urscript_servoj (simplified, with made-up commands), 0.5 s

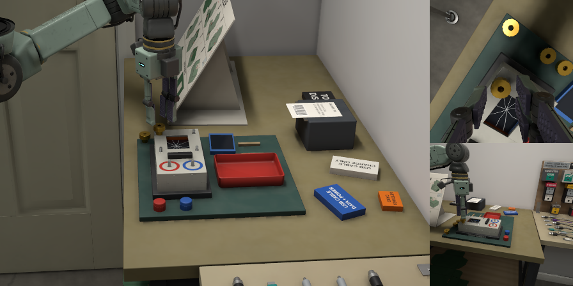R joints -17 104 66 116 66 104 154, 507 -270 115, 0 1 -100, 98 19 0, 32. Torso joints 542. Camera -84 -1502 767, 45 76 -47, 87 -50 2
servoj([-0.2990, 1.8142, 1.1600, 2.0311, 1.1576, 1.8182, 2.6888])
rq_move(186)
set_torso([0.542])

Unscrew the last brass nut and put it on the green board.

servoj([-0.3035, 1.7926, 1.1862, 2.0586, 1.1837, 1.7982, 2.6795])
rq_move(254)
